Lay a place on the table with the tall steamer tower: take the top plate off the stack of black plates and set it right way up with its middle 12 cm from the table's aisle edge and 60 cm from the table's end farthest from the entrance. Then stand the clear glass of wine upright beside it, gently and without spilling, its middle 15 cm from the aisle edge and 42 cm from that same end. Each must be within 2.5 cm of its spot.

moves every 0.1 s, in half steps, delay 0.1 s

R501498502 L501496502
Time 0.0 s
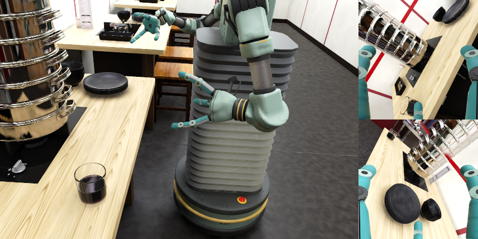C530 R454586608461515409410474535142t500418647i571541647m429541647e533598700 L506593439413513547548538579142t500582647i571459647m429459647e539523437

R501502502 L501500502
R501512502e498514499 L501510502e498514499
R504526501e498530499 L504526501e500530500
R504542501e498548499 L504542501e500546500
R502554501e499556498 L502554501e500556500
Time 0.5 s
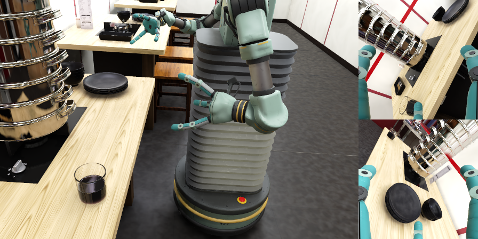C530 R454589608461515409410475535142t500418647i571541647m429541647e533602700 L506596439413513547548538579142t500582647i571459647m429459647e539527437

R501562502e501560496 L501560502e499562498
R501558502e501558496 L501558502e499560498
R501552502e501554498 L501552502e498554499
R502546501e498550499 L502546501e498550499
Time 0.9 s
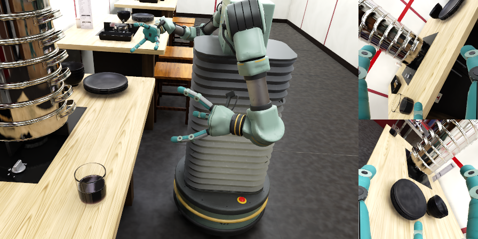C530 R454600608461515409410475535142t500418647i571541647m429541647e533612699 L506607440413513547548538579142t500582647i571459647m429459647e539537436

R502546501e498550499 L502546501e498548501
R504546501e498550499 L502544501e498548501
R503548503e498552499 L501546502e499550502
R501550502e498554499 L501548502e499552502
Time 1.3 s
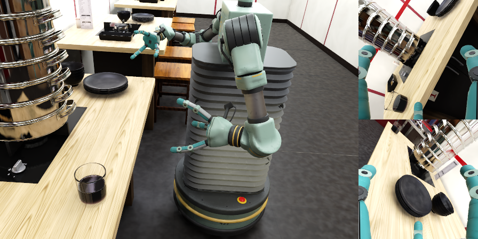C530 R454609607461515409410475535142t500418647i571541647m429541647e533621699 L506616439413513547548538579142t500582647i571459647m429459647e539546436

R501552502e498556499 L503552503e500554500
R501550502e498554499 L503550503e498552501
R502542501e496548501 L502540501e497546503
R502528501e495536503 L502526501e497532503
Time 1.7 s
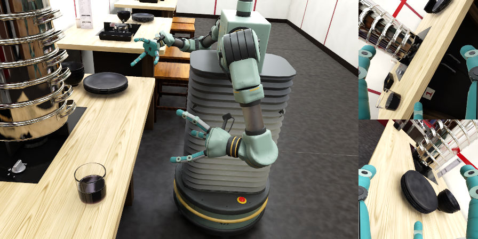C530 R454618608461515409410475535142t500418647i571541647m429541647e533631699 L506625440413513547548538579142t500582647i571459647m429459647e539555436

hold
hold
hold
hold
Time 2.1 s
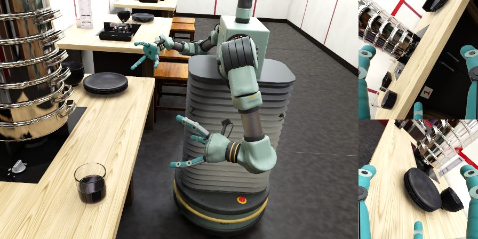C530 R454621608461515409410474535142t500418647i571541647m429541647e532633700 L506627439413513547548538579142t500582647i571459647m429459647e539557437

hold
hold
R492496492505502495500 L501498502
R480490480511506488500
R467484467520512480500
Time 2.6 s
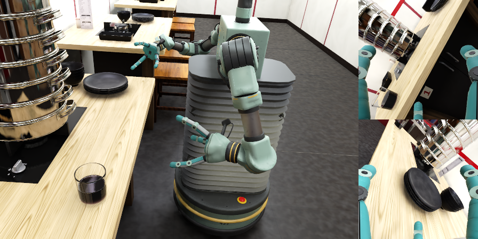C530 R454621607460517410410475535142t500418647i571541647m429541647e530631700 L506627440413513547548538579142t500582647i571459647m429459647e539557437

R459482458525514476500
R454480453527516474500
R453480450528516472500
R451482452528518472500
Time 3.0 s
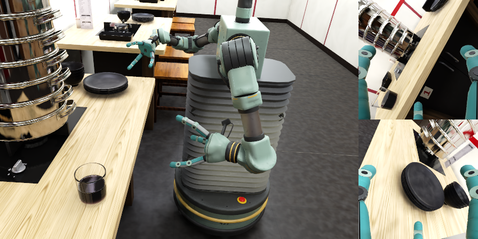C530 R446619599457536417410482539142t500418647i571541647m429541647e514621696 L506627440413513547548538579142t500582647i571459647m429459647e539557437

R451484452528518472500
R451488452528518472500
R451488450528518472500
R451490450528518472500
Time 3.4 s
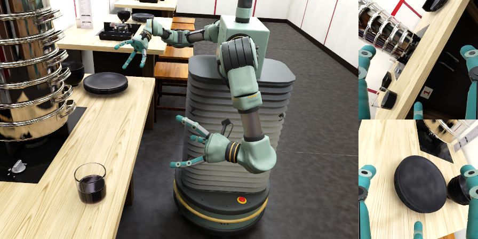C530 R437617591457556429412490546142t500418647i571541647m429541647e496610685 L506628440413513547548538579142t500582647i571459647m429459647e539557437

R451492450528516472500
R451494450530516473500
R451496450530516473500e430426397
R451498450530518473500e438430389
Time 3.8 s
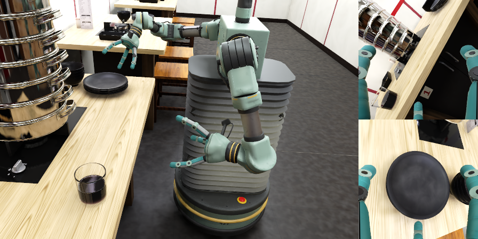C530 R428617582462574445416496553142t500418647i571541647m429541647e482596669 L506628440413513547548538579142t500582647i571459647m429459647e539557437

R451502450528518472500
R451502450527518474500
R453502450527516476500
R461502459524514479500
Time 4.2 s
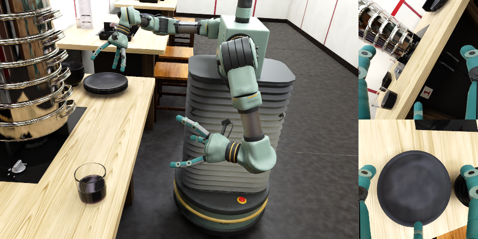C530 R419618573470588463421499562142t500418647i571541647m429541647e474585649 L506628439413513547548538579142t500582647i571459647m429459647e539557437

R469502469519510484500
R484500483511506490500
R493498494
hold
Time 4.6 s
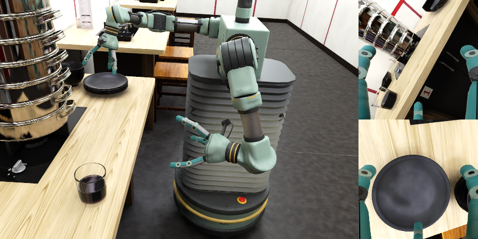C530 R414619568478594474425500566142t500418647i571541647m429541647e472580636 L506628439413513547548538579142t500582647i571459647m429459647e539557437

hold
hold
hold
hold
R503496503
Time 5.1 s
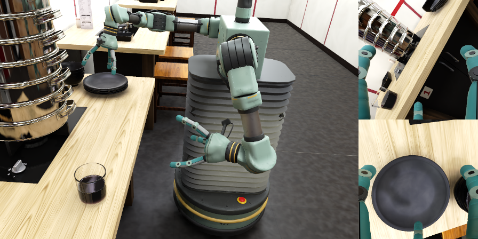C530 R414619568477594474425500566142t500418647i571541647m429541647e472580636 L506628439413513547548538579142t500582647i571459647m429459647e539557437

R505496503
hold
R503496503
hold
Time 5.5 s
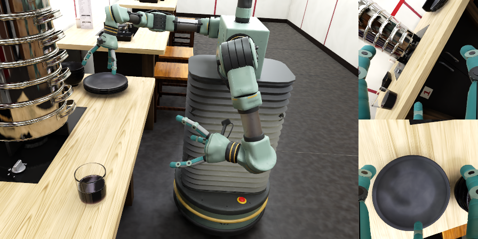C530 R415618568477594474425500566142t500418647i571541647m429541647e472580636 L506628440413513547548538579142t500582647i571459647m429459647e539557437

hold
Rt500506503i497499501m503499501
Rt500534510i486493506m513492506
Rt500566508i466483510m533481510
Rt500590492i455478509m543474509
Rt500584475i457479504m541476504
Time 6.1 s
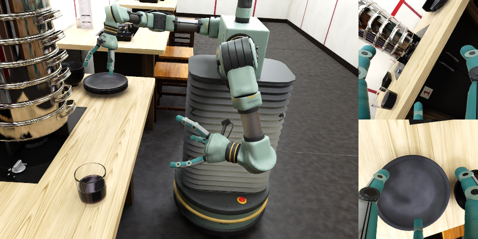C530 R415618568477594474425500566089t500463657i552532654m447530654e472580636 L506628440413513547548538579142t500582647i571459647m429459647e539557437

hold
Ri486493499
Rt500505496i494497499m506496499
Rt500494504i489492491m511493491
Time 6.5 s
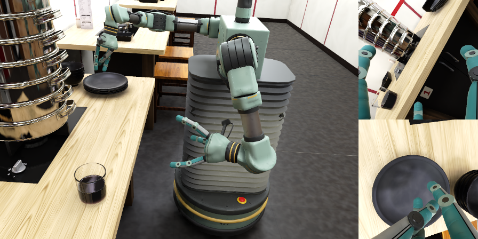C530 R415618568477594474425500566036t500532631i518515656m480511656e472580636 L506628440413513547548538579142t500582647i571459647m429459647e539557437

Rt500482511i494493475m507496475
Rt500476512i501496459m504498459
Rt500475511i508501464m494504461
Rt500480509m493506474
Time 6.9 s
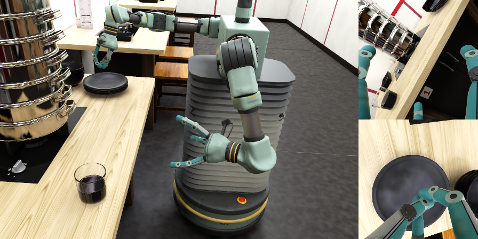C530 R415618568477594474425500566015t500521637i513505629m488504629e472580636 L506628440413513547548538579142t500582647i571459647m429459647e539557437

Rt500486507i500503486m499504489
Rt500494502i502502494m497502497
Rt500497501m499501498
R499502487
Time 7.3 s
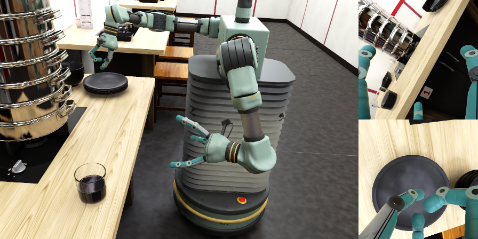C530 R415618568477594474425500566009t500502646i515509609m484509610e472580636 L506628440413513547548538579142t500582647i571459647m429459647e539557437

R493512463
R487524430
R481532406
R481538400
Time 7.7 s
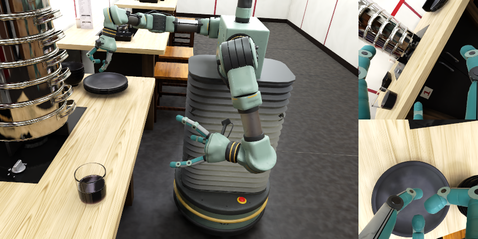C530 R413621561478594474425500566009t500500647i516509608m484509608e472581625 L506627440413513547548538579142t500582647i571459647m429459647e539557437

R482546411
R488548437
R494546467
R500536492499502502500
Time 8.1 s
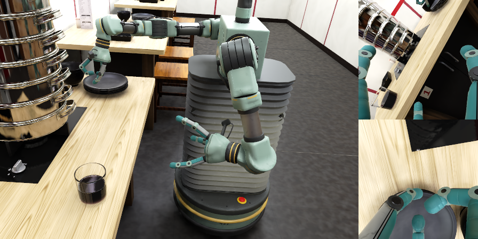C530 R410630546478594475425500566009t500500647i516509608m484509608e475583607 L506628439413513547548538579142t500582647i571459647m429459647e539557437

R504526509
R506514518
R509506527
R510500532
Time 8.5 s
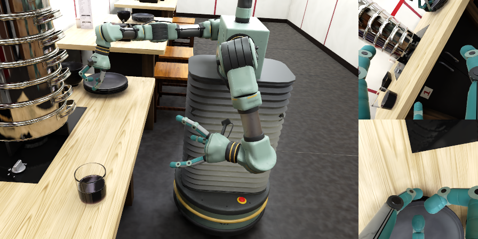C530 R410635547477594475425500567009t500500647i516509608m484509608e475586611 L506628440413513547548538579142t500582647i571459647m429459647e539557437

R511500538
R510502540
R512508542
R512510542
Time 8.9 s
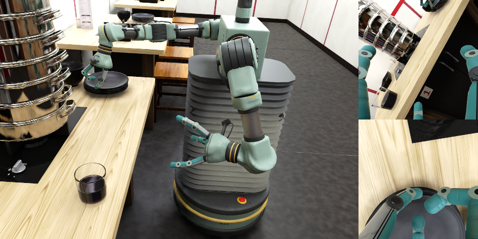C530 R411635553477594475425500567009t500500647i516509608m484509608e473589620 L506628439413513547548538579142t500582647i571459647m429459647e539557437

R513510545
R511508544
R512506542
R508492531
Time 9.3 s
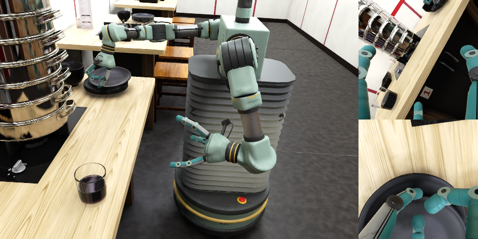C530 R413637560477594475425500567009t500500647i516509608m484509608e473591629 L506628440413513547548538579142t500582647i571459647m429459647e539557437

R506466516
R503438505498500499500
R503418503494502498500
R506422518489508495500
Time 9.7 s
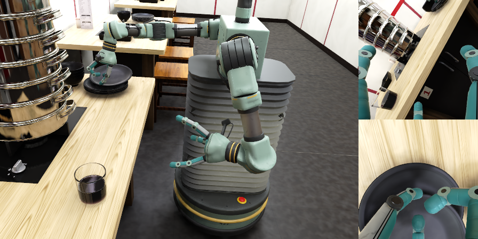C530 R413631563477594474426500567009t500500647i516509608m484509608e472587631 L506628440413513547548538579142t500582647i571459647m429459647e539557437

R510442542480516491500
R512464563472520489500
R516478574466524487500
R518482575466524487500
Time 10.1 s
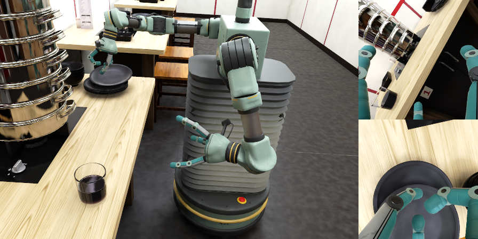C530 R414622569479591465432512572009t500500647i516509608m484509608e473586644 L506628439413513547548538579142t500582647i571459647m429459647e539557437

R518484575466526487500
R518484573466524487500
R518488575464524486500
R518486575464524486500
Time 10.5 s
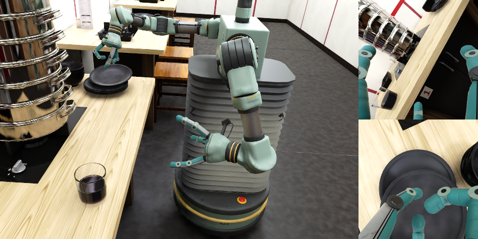C530 R417619582479584450446533577009t500500647i516509608m484509608e478591661 L506628439413513547548538579142t500582647i571459647m429459647e539557437

R518488575466524487500
R518486573466524487500
R518486573466524487500
R516490572467524485500
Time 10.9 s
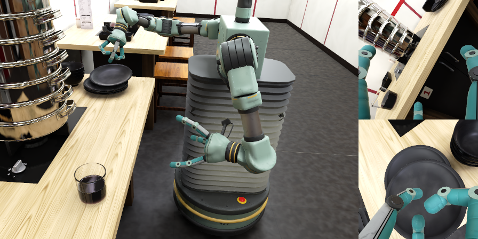C530 R420617594477574437460552575009t500500647i516509608m484509608e486596676 L506628440413513547548538579142t500582647i571459647m429459647e539557437

R515494570467522485500
R514502564467520483500
R513508559467516483500
R513516553468512481500
